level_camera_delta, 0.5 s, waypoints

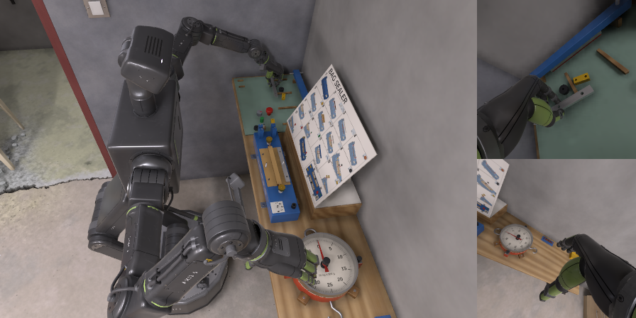R 97 666 259, 0 100 0, 100 0 5, 96, tips 15 -12 123, 21 106 124, 4 106 125, -13 107 122, -28 104 102. L 197 1074 1305, -1 100 0, -99 -1 -15, 3, tips 15 -33 124, 16 -59 125, 6 -44 68, -9 -40 60, -21 -39 54. Base. Camera 1095, 2 79 62, 100 -3 0

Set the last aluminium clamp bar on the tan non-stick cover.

R500500500500500500500 L500485497500500500497t502483494i503517494m500500496r499499497l500499497 B500500500
